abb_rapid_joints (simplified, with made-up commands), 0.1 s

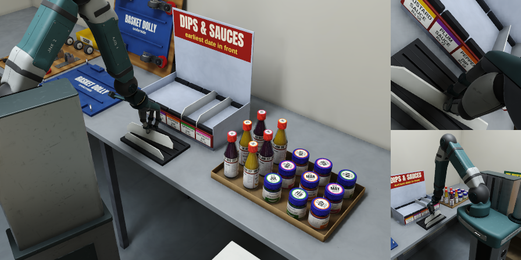R joints 78 36 132 -17 -6, 162 -411 78, -9 12 -99, 30 -94 -14, 0, tips 14 38 124, 23 50 125, 6 53 125. Torso joints 742. Base. Camera -999 79 963, 70 -41 -58, -52 -85 -3
MoveAbsJ [77.6,35.7,131.9,-16.6,-6.2], v10, fine, tool0;
g_MoveTo 0.0;
Set_thumb [13.9,37.6,124.4];
Set_index [23.4,49.6,125.4];
Set_middle [6.0,52.6,124.8];
Set_torso [741.8];
Set_base [0.0,0.0,0.0];

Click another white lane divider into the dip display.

MoveAbsJ [75.4,29.0,125.4,1.3,-19.5], v800, fine, tool0;
Set_thumb [15.8,49.2,120.6];
Set_index [23.2,47.7,123.9];
Set_middle [5.7,49.0,123.1];
Set_base [-0.1,0.0,0.0];
